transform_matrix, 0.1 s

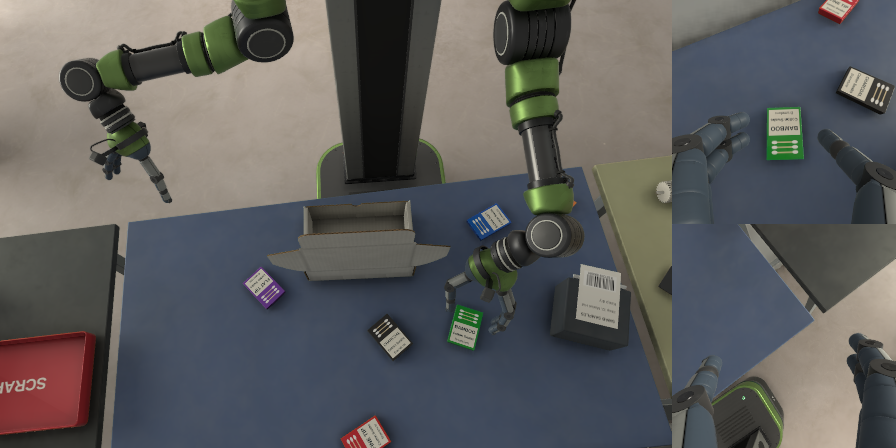R 260 -555 144, 36 -21 -91, -49 -87 0, 126, tips 0 -75 146, 12 74 147, -12 74 147. L 571 127 83, 54 -21 -82, -46 -88 -8, 70, tips 0 44 146, 12 -43 147, -12 -43 147. Base. Camera 740 -77 1016, -38 -6 -92, 4 100 -8
right matrix: 0.794 -0.486 0.365 0.260 -0.440 -0.874 -0.208 -0.555 0.420 0.005 -0.907 0.144; gripper: 0.126; thumb: 0.000 -0.075 0.146; index: 0.012 0.074 0.147; middle: -0.012 0.074 0.147
left matrix: 0.704 -0.464 0.537 0.571 -0.422 -0.882 -0.209 0.127 0.571 -0.079 -0.817 0.083; gripper: 0.070; thumb: 0.000 0.044 0.146; index: 0.012 -0.043 0.147; middle: -0.012 -0.043 0.147
base: 0.000 0.000 0.000

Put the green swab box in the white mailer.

right matrix: 0.793 -0.486 0.366 0.260 -0.439 -0.874 -0.209 -0.555 0.421 0.005 -0.907 0.144
left matrix: 0.685 -0.495 0.536 0.569 -0.465 -0.862 -0.201 0.126 0.561 -0.111 -0.820 0.071; gripper: 0.074; thumb: 0.000 0.046 0.146; index: 0.012 -0.045 0.147; middle: -0.012 -0.045 0.147
